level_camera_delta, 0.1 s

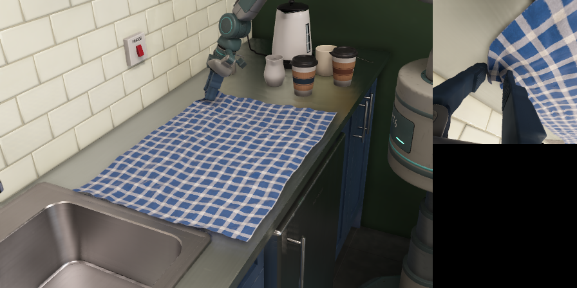R -54 626 1470, -36 93 5, 9 8 -99, 35. Camera 1564, -3 48 88, 100 5 0

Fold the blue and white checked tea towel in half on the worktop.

R498499509501501501500
